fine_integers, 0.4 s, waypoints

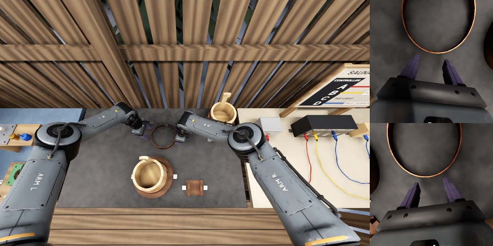R 504 40 838, 3 20 -98, 98 -17 0, 60. L 539 239 839, -4 -21 -98, -99 17 0, 60. Base. Head 0 66. Camera 219 0 1707, 41 0 -91, 0 -100 0
50395,3983,83781,-22975,-19274,-2332,5952,53885,23868,83891,19135,-22742,2035,5993,0,0,0,-7,11521

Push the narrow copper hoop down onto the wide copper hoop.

50643,5092,81524,-22980,-19275,-2361,5952,53793,22550,81624,19080,-22815,1957,5993,-2,6,-1,-1,11522
